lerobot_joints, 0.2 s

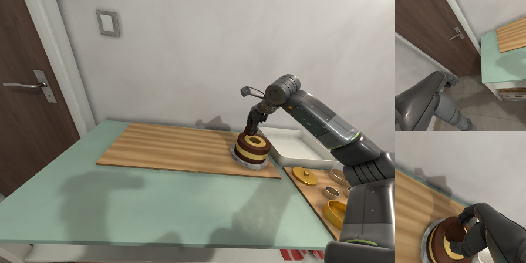R joints 133 82 -95 96 -114 92 -130, 487 -554 175, 0 0 -100, 74 -67 0, 40, tips 15 15 125, 23 70 125, 6 70 125, -10 42 59, -22 41 53. L joints 26 125 31 100 122 -87 26, 374 351 377, 0 0 -100, -100 0 0, 96, tips 15 12 123, 21 -106 124, 4 -106 125, -13 -107 122, -28 -104 102. Torso joints 147. Base. Head -32 21. Camera 186 -50 444, 70 -50 -52, -52 -85 12
{"right_j1.pos": 132.7, "right_j2.pos": 82.2, "right_j3.pos": -94.9, "right_j4.pos": 95.9, "right_j5.pos": -113.7, "right_j6.pos": 91.7, "right_j7.pos": -129.9, "right_grip.pos": 41, "right_thumb_x.pos": 15.2, "right_thumb_y.pos": 15.1, "right_thumb_z.pos": 124.7, "right_index_x.pos": 23.4, "right_index_y.pos": 69.6, "right_index_z.pos": 125.0, "right_middle_x.pos": 6.1, "right_middle_y.pos": 69.7, "right_middle_z.pos": 125.2, "right_ring_x.pos": -10.1, "right_ring_y.pos": 41.6, "right_ring_z.pos": 58.5, "right_little_x.pos": -21.7, "right_little_y.pos": 40.7, "right_little_z.pos": 53.2, "left_j1.pos": 26.2, "left_j2.pos": 125.0, "left_j3.pos": 31.1, "left_j4.pos": 100.5, "left_j5.pos": 121.9, "left_j6.pos": -87.0, "left_j7.pos": 26.3, "left_grip.pos": 100, "left_thumb_x.pos": 15.0, "left_thumb_y.pos": 12.0, "left_thumb_z.pos": 123.1, "left_index_x.pos": 21.1, "left_index_y.pos": -105.7, "left_index_z.pos": 124.2, "left_middle_x.pos": 4.0, "left_middle_y.pos": -106.2, "left_middle_z.pos": 125.3, "left_ring_x.pos": -12.6, "left_ring_y.pos": -106.9, "left_ring_z.pos": 121.5, "left_little_x.pos": -28.2, "left_little_y.pos": -104.4, "left_little_z.pos": 102.2, "t1.pos": 147.0, "forward.pos": 0.0, "left.pos": 0.0, "turn_left.pos": 0.0, "pan.pos": -32.0, "tilt.pos": 20.7}

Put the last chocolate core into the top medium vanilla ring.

{"right_j1.pos": 131.7, "right_j2.pos": 86.2, "right_j3.pos": -94.6, "right_j4.pos": 95.9, "right_j5.pos": -114.9, "right_j6.pos": 90.4, "right_j7.pos": -131.4, "right_grip.pos": 25, "right_thumb_x.pos": 15.2, "right_thumb_y.pos": 21.1, "right_thumb_z.pos": 123.5, "right_index_x.pos": 23.4, "right_index_y.pos": 66.6, "right_index_z.pos": 125.0, "right_middle_x.pos": 6.1, "right_middle_y.pos": 65.8, "right_middle_z.pos": 124.2, "right_ring_x.pos": -10.6, "right_ring_y.pos": 41.5, "right_ring_z.pos": 58.8, "right_little_x.pos": -21.4, "right_little_y.pos": 40.7, "right_little_z.pos": 53.4, "left_j1.pos": 26.2, "left_j2.pos": 125.0, "left_j3.pos": 31.1, "left_j4.pos": 100.5, "left_j5.pos": 121.9, "left_j6.pos": -87.0, "left_j7.pos": 26.3, "left_grip.pos": 100, "left_thumb_x.pos": 15.0, "left_thumb_y.pos": 12.0, "left_thumb_z.pos": 123.1, "left_index_x.pos": 21.1, "left_index_y.pos": -105.7, "left_index_z.pos": 124.2, "left_middle_x.pos": 4.0, "left_middle_y.pos": -106.2, "left_middle_z.pos": 125.3, "left_ring_x.pos": -12.6, "left_ring_y.pos": -106.9, "left_ring_z.pos": 121.5, "left_little_x.pos": -28.2, "left_little_y.pos": -104.4, "left_little_z.pos": 102.2, "t1.pos": 147.0, "forward.pos": 0.1, "left.pos": 0.1, "turn_left.pos": 0.0, "pan.pos": -32.0, "tilt.pos": 20.7}
